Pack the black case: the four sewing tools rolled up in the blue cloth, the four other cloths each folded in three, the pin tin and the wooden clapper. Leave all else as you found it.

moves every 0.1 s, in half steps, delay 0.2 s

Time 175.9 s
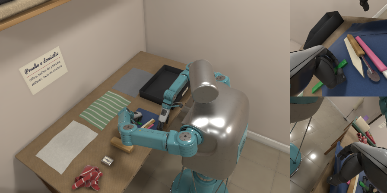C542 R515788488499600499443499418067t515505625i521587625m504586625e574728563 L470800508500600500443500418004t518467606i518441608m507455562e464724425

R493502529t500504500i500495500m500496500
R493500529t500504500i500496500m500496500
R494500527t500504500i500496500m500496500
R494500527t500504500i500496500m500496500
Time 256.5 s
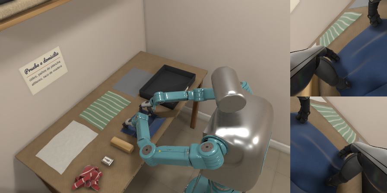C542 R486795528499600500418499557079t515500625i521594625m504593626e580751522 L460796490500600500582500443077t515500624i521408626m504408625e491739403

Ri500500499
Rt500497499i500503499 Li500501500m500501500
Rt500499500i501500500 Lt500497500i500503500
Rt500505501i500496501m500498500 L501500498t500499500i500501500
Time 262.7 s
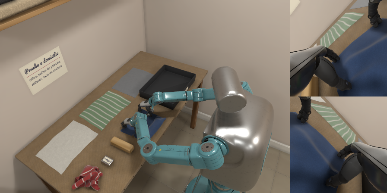C542 R484796529499600501418498557077t515500624i521591626m504593625e578750521 L457796492499600501582502443076t515499625i521410626m504407625e492739406

Rt500495499i500507499m500503500 Lt500505499i500493499m500497500
Rt500496499i500506499m500502500 Lt500504499i500496500m500499500
Rt500496499 L501506498i500499500
R503504499 Lt501502500
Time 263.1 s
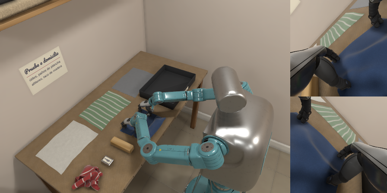C542 R484796529499600501418498557073t515503625i521591626m504592625e578750521 L457796492499600501582502443076t515498624i521408625m504407625e492739406

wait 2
Rt500499500i500498500m500499500 Lt501500500i500501500m500501500
Lt500496500i500502500
R503504499t501500500 Lt500491501i500506501m500503500
L501506498t501486501i500508501m500505500
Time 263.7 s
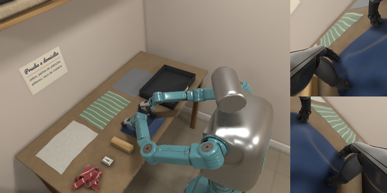C542 R484796529499600502418498557076t515501624i521592625m504592625e578750521 L457796492499600501582502443075t515498624i521408625m504408625e492739406

Lt501489500i500505500m500504500
L498506499t501493500i500501500m500501500
Rt500501500i500499500m500499500 Lm500501500
Rm500498500 L498506499t500497500i500499500m500500499e498496499
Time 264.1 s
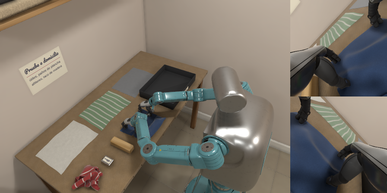C542 R484796529499600502418498557073t515503624i521591625m504591625e578750521 L458796492499600501582502443065t515493625i521415626m504412625e492739405

Rt500502500i500498500m500499500 Lt500499500i500499499m500501500
R501504498t500504500i500497500 Lt500501500i500498499m500499500
Rt500509501i500494501m500498500 L501506498
Rt501514500i500491500m500495499 Lt500501500
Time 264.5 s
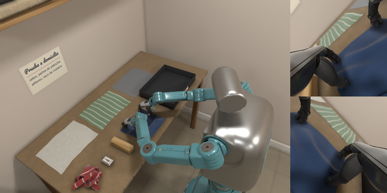C542 R484796529499600502418498557072t515503624i521590625m504590625e578750521 L457796492499600501582502443064t515493625i521414626m504413625e491738405

Rm500495500
R501506503t501500500i500503500m500499500 Lt501500500i500501500m500501500
Rt500497500 Lt501498500i500503500
R502506501t500496500m500501500 Lt501500500i500501500
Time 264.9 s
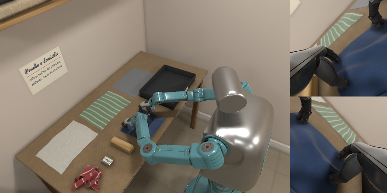C542 R484796529499600501418498557058t515510624i521581625m504586625e578750521 L458796492498600501582502443066t515493625i521412625m504412625e491738405

Rt500496500 L501506498m500501500
hold
Rt500495500
Rt500497500m500499500 Lt501499500i500501500m500501500
Rt500498500i500498500 Lt501498500i500503500
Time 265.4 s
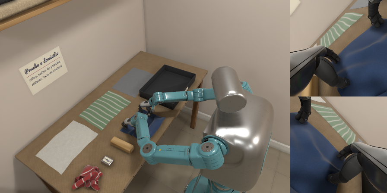C542 R484796529499600502418498557063t515509624i521586626m504586625e578750521 L458796492498600501582502443064t515492624i521414625m504413625e491738405

R503506499t499500500i500500499 L501506498t501500500i500501500
Rt500501500i500500499 L502506497t500498500i500501500
R503506499t500506500i500497500m500498500 Lt501494500i500504500m500502500
R503506499t500501500i500498500 Lt500498500i500501500m500503500
Rt500499500 Lt501495500i500503500m500502500
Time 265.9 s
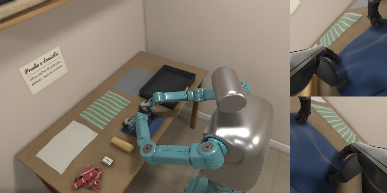C542 R484796529499600502418498557061t515510624i521586625m504586625e578751521 L458796491498600501582502443061t515491624i521416625m504414625e491738405

R502506501t500499500m500499500 Lt501500500i500499500
Rt500500501i500499500m500500501 Lt501499500i500501500
Rt500505500i500496500m500499500 Lt501495500i500503500m500502500
Rt500502500i500497501m500497500 L499506497t500499500i500501500m500501500
R503506499t500503500m500499500 L501506498t500498500i500501500
Rt500500499m500499500 Lt501493500i500503500m500502500
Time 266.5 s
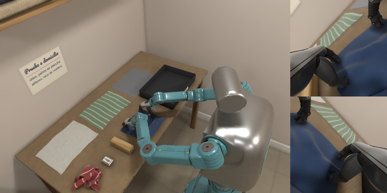C542 R485795528499600501418498557056t515512625i521582625m504584626e579751521 L458796491499600501582502443057t515490624i521419625m504417625e491738405

Rt500502500i500498500m500499500 L501506498t500497500i500500501
R502506501t500501500i500500499 Lt501494500i500503500
Ri500499500 Lt501499500i501500500
R502506501t500506500i500496500m500498500 Lt501498500i500502499
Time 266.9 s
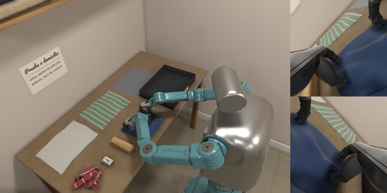C542 R485796528499600502418498557053t515513624i521580626m504582625e579751521 L459796491499600501582502443054t514488624i521421625m504419625e491739404

Rt500501500i500499500m500499500 Lt501492500i500504500m500502500
R502506501t500506500i500497500m500498500 Lt501487499i499507499m500504499
Rt500501500i500501500 L498506499t501485498i500508499m500505499
Lt501500500i500495500m500500501
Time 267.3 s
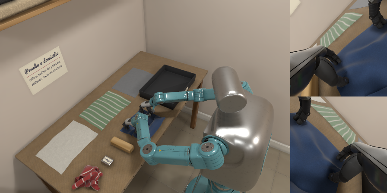C542 R485795528499600501418498557050t515514624i521578625m504580625e579751521 L459796491499600501582502443050t514487624i521425625m504420625e491739404

Rt500501500i500502500 Lt500505501m500498501
Lt500507501
Lt500507501
Rt500502500 Lt500507501
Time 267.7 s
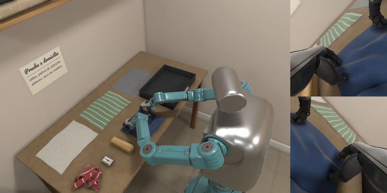C542 R485796528499600501418498557050t515514624i521578625m504579625e579751521 L458796491498600501582502443044t515481624i521422625m504422625e491739404

R500500500 L500500500t500507501
hold
Rt500502500 L500502500t500505500
Lt500503500
Lt500502500
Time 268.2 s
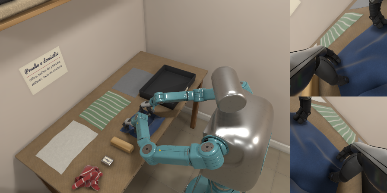C542 R485795528499600502418498557049t515515624i521579625m504579625e579751521 L458795491498600501582502443051t515487625i521421625m504421625e491738404

Lt500500499
Rt500502500i500499500m500499500 Lt500501499i500501500m500501500
R500498500t500503500i500498500 L500498500t500499500
R499494502t500501500i500499500 L500494500t501488499i500507499m500504499
R499490502m500499500 L499490502t502474496i500515498m500508498
